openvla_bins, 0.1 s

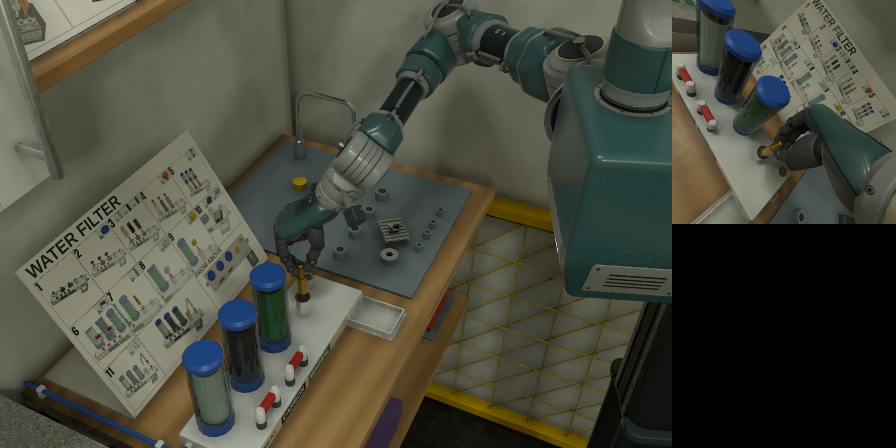R -59 70 1199, 2 77 63, -100 5 -3, 0, tips 16 38 124, 24 57 126, 6 48 125, -10 43 56, -22 42 51. Base. Camera 962, -2 -77 -64

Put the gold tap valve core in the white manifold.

128 129 129 126 126 130 0 128 128 128 128 128 128 128 128 128 128 128 128 128 128 128 128 128 128
